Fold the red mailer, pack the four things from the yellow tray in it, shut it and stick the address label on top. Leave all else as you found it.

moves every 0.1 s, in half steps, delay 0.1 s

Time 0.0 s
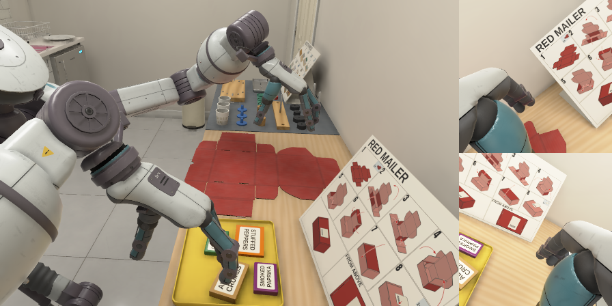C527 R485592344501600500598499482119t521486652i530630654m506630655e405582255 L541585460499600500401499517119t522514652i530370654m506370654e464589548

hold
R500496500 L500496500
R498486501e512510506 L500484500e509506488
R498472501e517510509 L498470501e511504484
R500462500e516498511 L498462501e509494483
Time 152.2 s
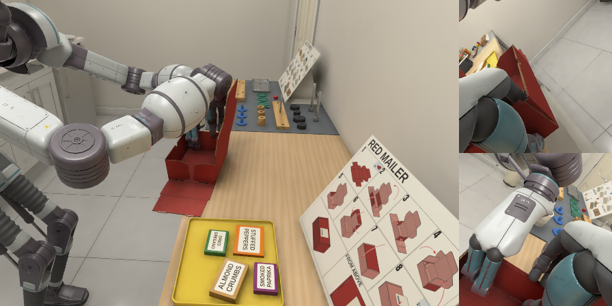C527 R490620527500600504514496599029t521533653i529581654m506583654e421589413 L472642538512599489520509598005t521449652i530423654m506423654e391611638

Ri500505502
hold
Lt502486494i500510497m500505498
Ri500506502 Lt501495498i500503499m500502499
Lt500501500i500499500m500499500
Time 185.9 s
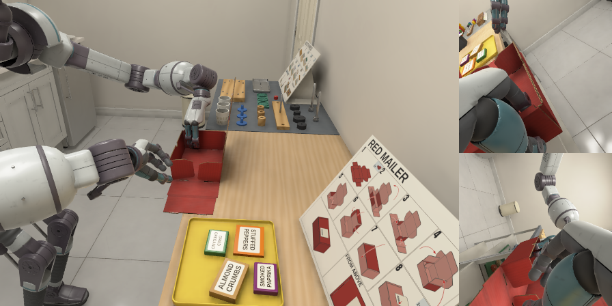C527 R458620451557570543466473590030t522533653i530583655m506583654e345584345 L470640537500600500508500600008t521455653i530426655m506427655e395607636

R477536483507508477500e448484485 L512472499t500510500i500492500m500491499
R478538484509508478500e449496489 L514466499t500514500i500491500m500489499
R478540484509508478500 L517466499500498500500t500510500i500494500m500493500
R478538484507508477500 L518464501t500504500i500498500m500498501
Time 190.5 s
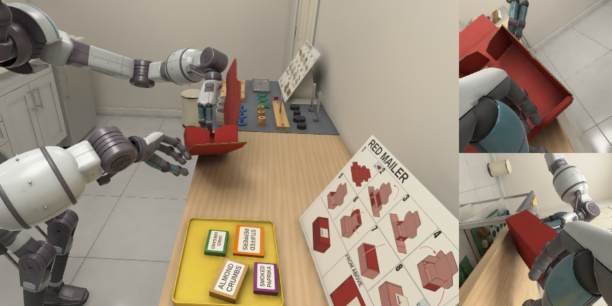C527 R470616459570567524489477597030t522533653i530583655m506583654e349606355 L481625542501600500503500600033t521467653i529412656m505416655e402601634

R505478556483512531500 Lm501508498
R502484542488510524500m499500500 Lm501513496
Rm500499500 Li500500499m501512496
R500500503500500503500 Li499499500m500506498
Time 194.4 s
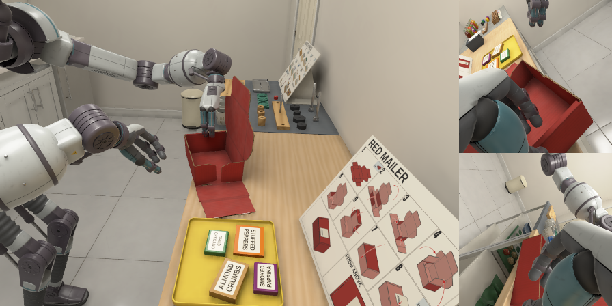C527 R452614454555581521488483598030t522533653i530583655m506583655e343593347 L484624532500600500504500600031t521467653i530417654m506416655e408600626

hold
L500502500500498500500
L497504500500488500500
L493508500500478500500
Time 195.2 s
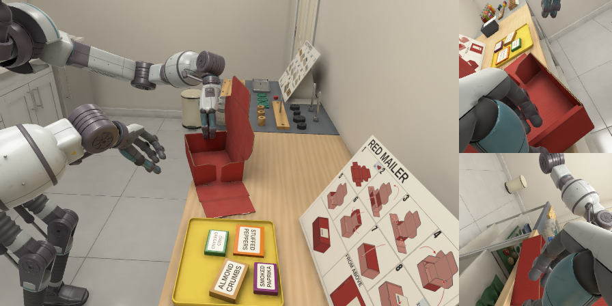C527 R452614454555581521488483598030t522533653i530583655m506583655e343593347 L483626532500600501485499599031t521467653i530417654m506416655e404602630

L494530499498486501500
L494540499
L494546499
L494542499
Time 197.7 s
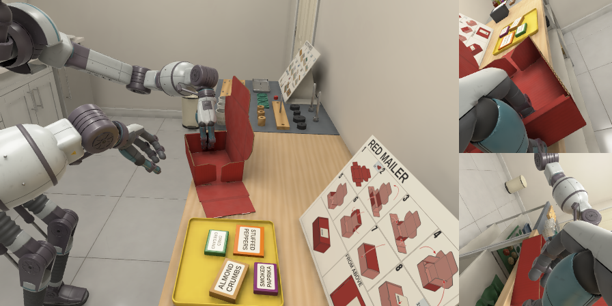C527 R452614454555581521488483598030t522533653i530583655m506583655e343593347 L481639532500600500474500597006t522456653i530430654m506430654e398608632

Lt502476491m501508496
Li499515494m500509496
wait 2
L498500514
L498500530
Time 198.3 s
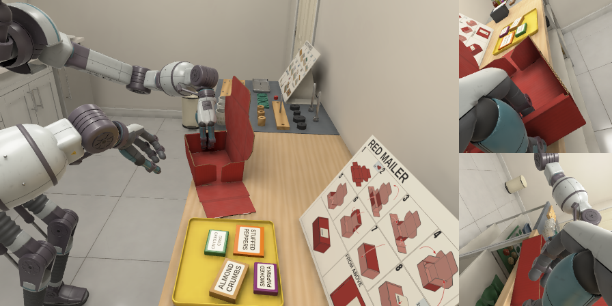C527 R452614454555581521488483598030t522533653i530583655m506583655e343593347 L481639532500600500474500597004t522455653i530431654m506430654e398608632

L498500530500504500500
L495500519500510500500
L496500508502514499500
L497500502500516500500
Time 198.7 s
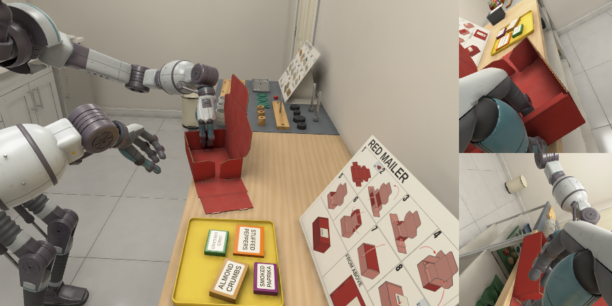C527 R452614455555581521488483598030t522533653i530583655m506583655e343593347 L480639537500600500479500598004t522455653i530431654m506431654e396607635

L497500500500516500500e510492497
L497500502500516500500
L497500502501518502500
L497500502501518502500
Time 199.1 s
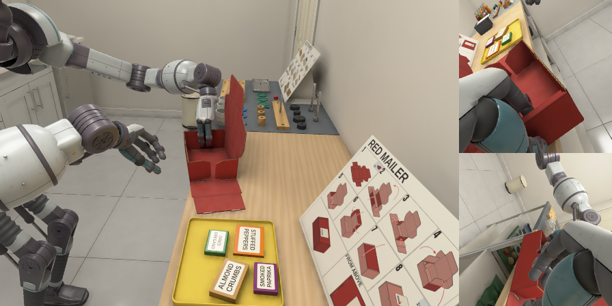C527 R452614454555581521488483598030t522533653i530583655m506583655e343593347 L479639538500600500491501600004t523455653i530430654m506432654e397606635

L497500500502518499500
L496500501500518500500
L496500501500518500500
L496500501500516500500
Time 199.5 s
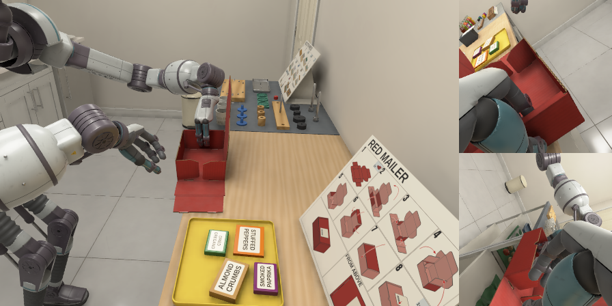C527 R452614454555581521488483598030t522533653i530583655m506583655e343593347 L478639538500600500505500600004t522455653i530430654m506431654e399606633

L498500501502516499500
L498500501503516500500
L498500501501510502500
hold
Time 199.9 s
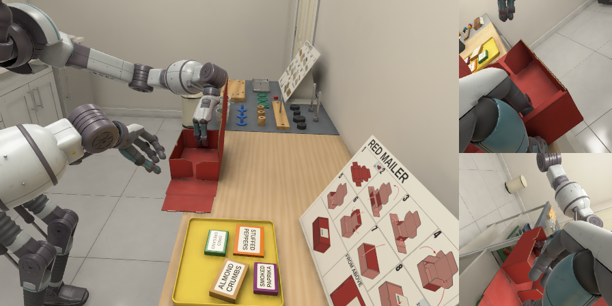C527 R452614454555581521488483598030t522533653i530583655m506583655e343593347 L478639538500600500516500599004t523455653i530430654m506432654e401605631

hold
hold
L499500498500498500500t500488496i499508497m500504498
L499500498500494500500t500499500i500501500m500501500
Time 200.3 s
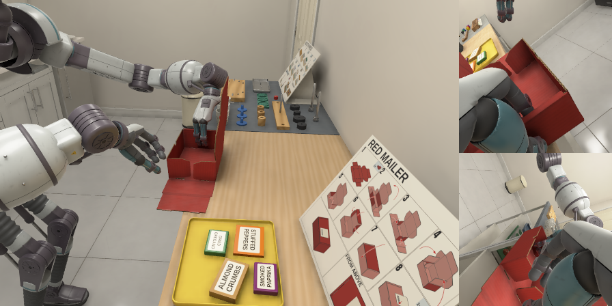C527 R452614454555581521488483598030t522533653i530583655m506583655e343593347 L478639538500600500516500599004t523455653i530430654m506432654e401605631

R500502500 L498500501500492500500t500501500i500499500m500499500
R496506498502500496500 L498500501500492500500
R490520493505500486500e464472482 L498500501500494500500t500500499i500499500m500499500
R482536486509500478500 L497498500500496500500t500500499i500499500m500499500
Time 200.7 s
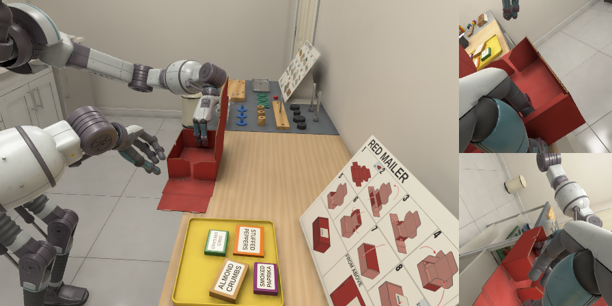C527 R451615454557579522487482597030t522533653i530583655m506583655e342593347 L477639538500600500511500599008t522457653i530429655m505430655e400606632

R477544480509500473500 L497498500500496500500t500504500i500495500m500495500
R477546480509500473500 L499496498t500509500i500491500m500490499
R481540485509502476500 L500482500500498497500t500512500i500489500m500487499
R485538487507502477500 L500468500t499507500m500491500
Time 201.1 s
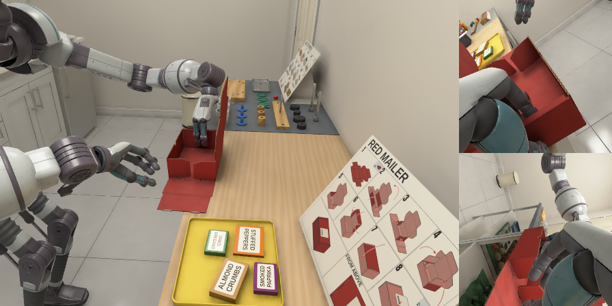C527 R447624451571565527484478596030t522533653i530583655m506583655e329587342 L477638538500600500509500600020t522463653i530423655m505423654e400606633

R486536488507500477500 L500458500499500496500
R486536488507500480500 L502456499
R484536489507500480500 L502458499500500497500t500499500
R483540488507500477500e426598544 L501462489501500494500m500501500
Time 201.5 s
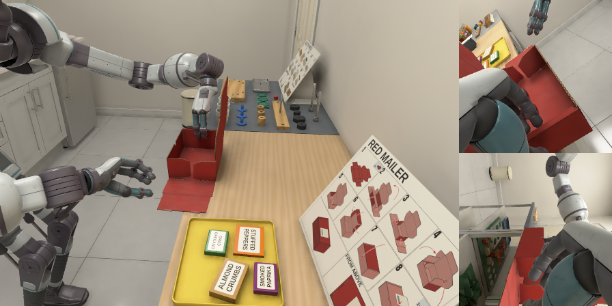C527 R445631448580551530480475595030t522533653i530583655m506583655e317593344 L477629538503600500508500600031t521468653i530417655m505416654e401603634

R482548486509502473500e413622567 L501464479501500492500
R482550483511502471500e412628585 L503464475503500490500e517482492
R486558485509502476500e425614590 L506474465504500489500e520484487
R494580489505502481500e452596585 L512494443505500484500
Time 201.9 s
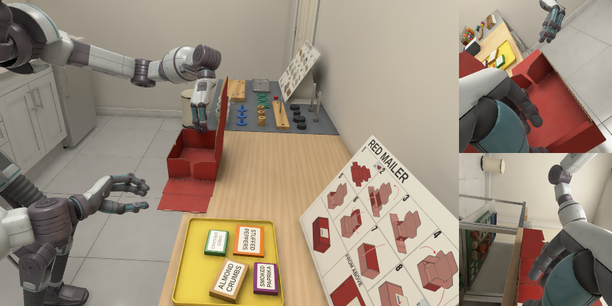C527 R441640444589532533476473593030t522533653i530583655m506583655e299618357 L478621534510600501508498600030t521467653i530417655m505417654e403600633

R504590495503502488500 L518530431505502481500
R506562498 L519570450507502482500
R504526499500500500500e497524525 L516592478505500486500
R500506503e500508510 L508584494503500490500
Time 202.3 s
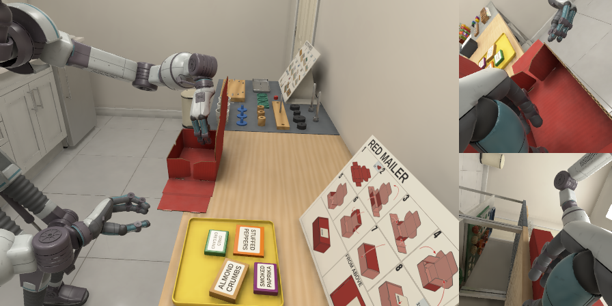C527 R441655443592524532474472593030t522533653i530583655m506583655e292635373 L482630522521597506508492599030t521467653i530417655m505417654e407602626

L503564500
L500550500
L502538499499500498500
L501524502
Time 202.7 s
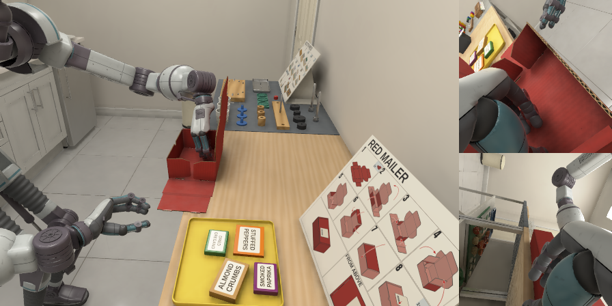C527 R441655443591525532474472593030t522533653i530583655m506583655e292636375 L483642521525597506508492599029t521467653i530419654m505417654e404608625

hold
Li500495502
Li500494502
hold
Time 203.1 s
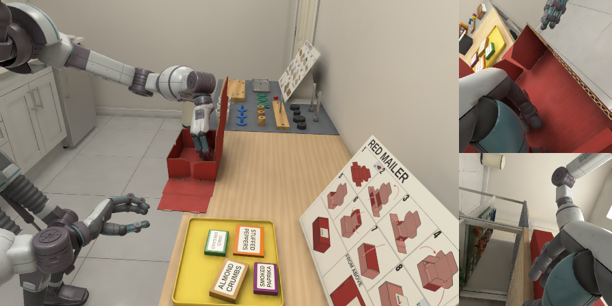C527 R441655443591525532475472593030t522533653i530583655m506583655e291636375 L483642521525597505508493599028t521467653i529421653m505417654e403609625

Li501493502
R507502500 L504522505i501492503
Li501491503
Li501491503
Li501490503
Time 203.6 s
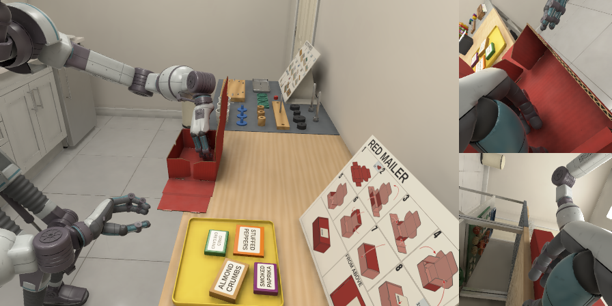C527 R441655443591525533474472593030t522533653i530583655m506583655e292636375 L483642521525597505508493599029t521467653i529420654m505417654e403609625

hold
Li502489502
R526502498e518518514 Li502489502
R559502495e548534526 L502528503i502488502
R579500495e569530518 Li501488503
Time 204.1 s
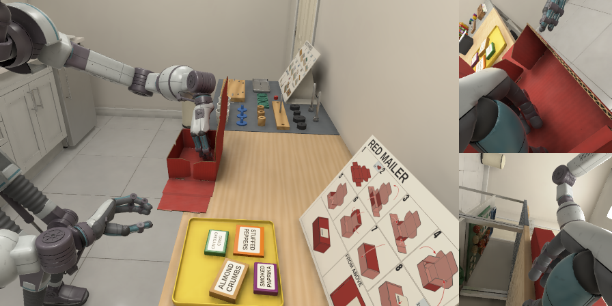C527 R444655443591524532475472593030t522533653i530583655m506583655e293638376 L483642522525597505508493599029t521467653i530419654m505417654e403609625

R582500492e576518504
R570494492e566506497 L501530502i501487503
R554480494
R533462497 Li502486503
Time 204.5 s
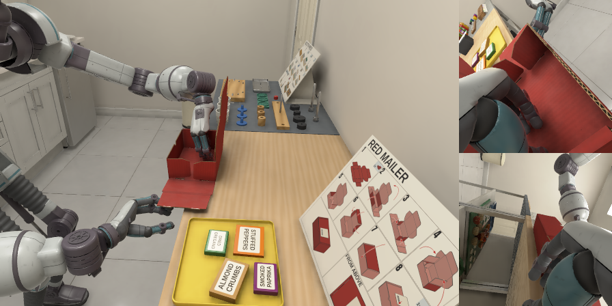C527 R460654442591524533474472592030t522533653i530583655m506583655e308643378 L483642521525597504508493599029t521467653i530420654m505417654e403609626

R514448502 Li502485503
R506438505498500501500e513468465 Li502484503
R506436508500498503500m499501499e518460458
R507438512499498508500 Li502483503
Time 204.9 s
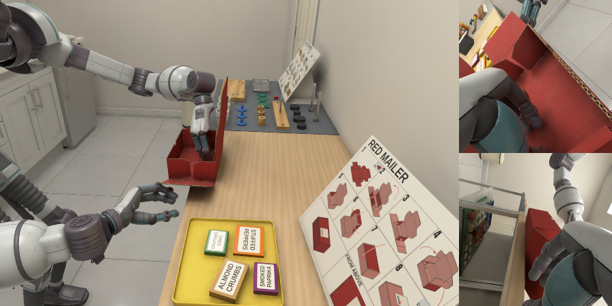C527 R463642442591525533474473593030t522533653i530583655m506583655e313638374 L483642522525597504508493599029t521467653i530419654m505417654e403609626

R509440518497498515500
R512440526494498522500 Li502482503
R512440531495498529500
R508444537493502533500e571398438 Li502482503
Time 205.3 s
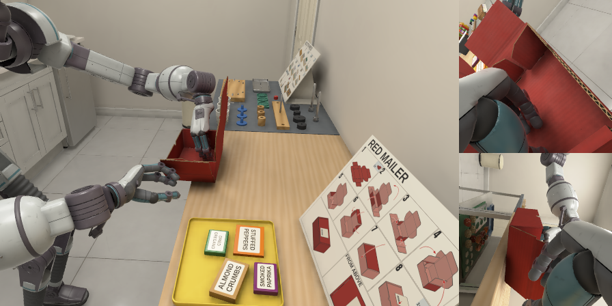C527 R464629447587538533476473593030t522533653i530583655m506583654e322624361 L483642522525597504508493599029t521467653i530419654m505417654e403609626

R506452544491506534500m500500501e570426464 Li502481502
R505456549490508533500e571466494
R506460551488508534500e579482508 Li502481503
R507466552488510534500e587486514 Li502481503
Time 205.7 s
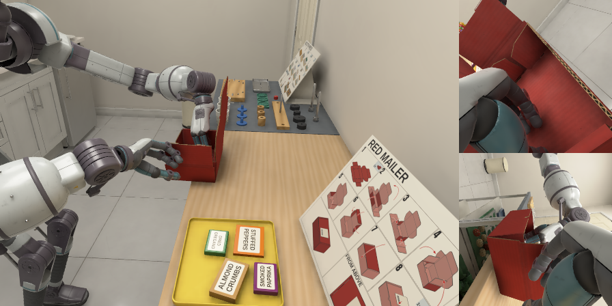C527 R464619457576560525487475596030t522533653i530583655m506583655e337609353 L483642522525597505508493599030t521467653i530418654m505417654e403609626

R509474554487510533500e592494525
R510482555486510534500
R510482553484512532500 Li501481503
R508488537490510523500
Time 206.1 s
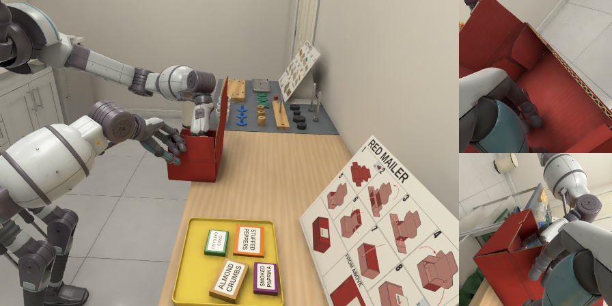C527 R464614468560579513500484599030t522533653i530583655m506583655e357607358 L483642522525597505508493599030t521467653i530418654m505417654e403609626

R505496516496504511500 Li501480503
L502530499
hold
hold
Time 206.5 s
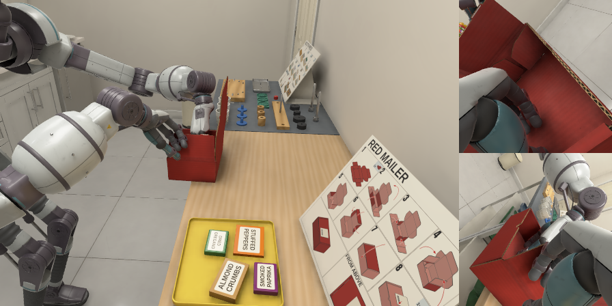C527 R464612472555583508504488599030t522533653i530583655m505583655e366608363 L483642522525597504508493599030t521467653i530418654m505417654e403609626

Li502480503
Rm501501500 Li502480504
R507506500
hold
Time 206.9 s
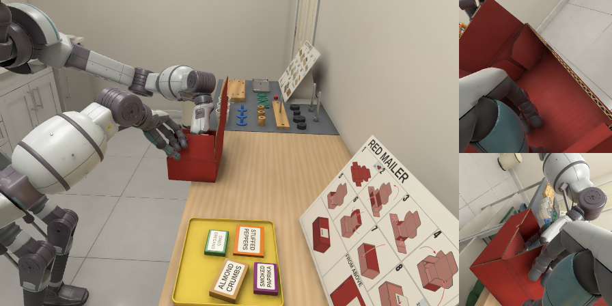C527 R464612472555583508504488599030t522533653i530583655m506583655e366608363 L483641522525597504508493599030t521467653i530418655m505417654e403609626

hold
Li502479502
hold
R505504504498500504500m499501500 Li502478502
R509506518492502516500
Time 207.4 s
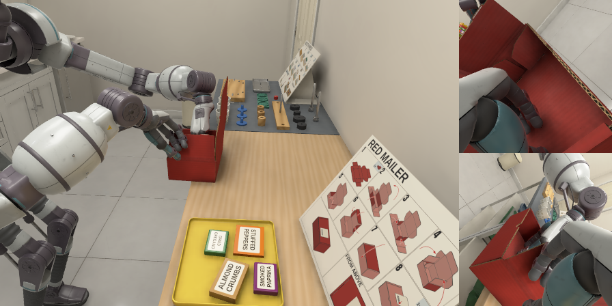C527 R464613472555583508504488599030t522533653i530583655m506583655e366608363 L483641522525597504508493599030t521467653i530418655m505417654e403609626

R514508532486502528500
R518510537486502534500
R520514535488502537500m500501500
R518524529492502536500
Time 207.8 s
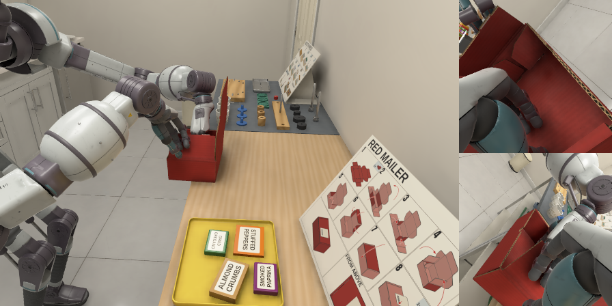C527 R465615478537593500507497600030t522533653i530582655m506583654e379607371 L483641522525597504508493599030t521467653i530417655m505417654e403609626

R516534521498502534500 Li502478501
R514546512502502532500i500504501
R511556504501500524500i500505501
R508558501501500514500i500505501
